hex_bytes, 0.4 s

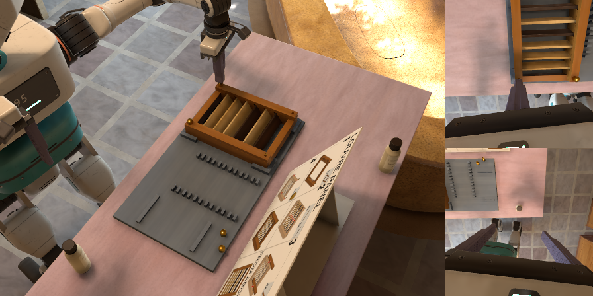R -406 691 462, 0 100 0, -64 0 -77, 128. L -38 931 978, 0 100 0, -41 0 -91, 0. Base. Camera 1023, -3 79 61, 100 3 0

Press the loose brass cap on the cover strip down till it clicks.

800800800800800800000802803854800800800FFF800800800
